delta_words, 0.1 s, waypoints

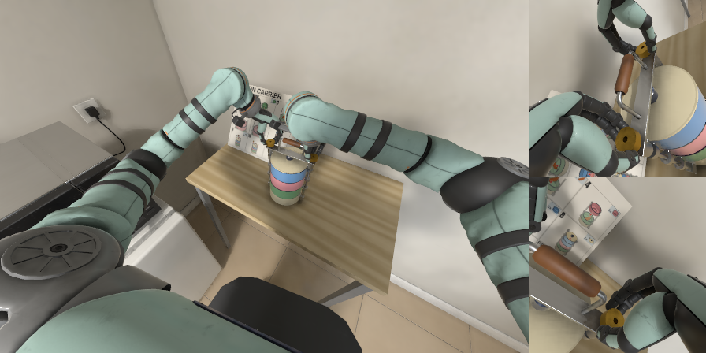R 135 355 385, 1 100 0, 69 -1 73, 20, tips 14 24 104, 20 55 105, 6 59 105. L 12 355 459, 0 100 0, -97 0 -25, 21, tips 13 -23 104, 20 -58 105, 6 -55 105. Base. Head 20 47. Camera 591, -1 76 65, 100 1 0

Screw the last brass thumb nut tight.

R up 1 near 2 cw 4 open 2t500499500i500501500m500501500 L left 1 cw 4 open 3t500502500i500499500m500499500 B500500500 E495499
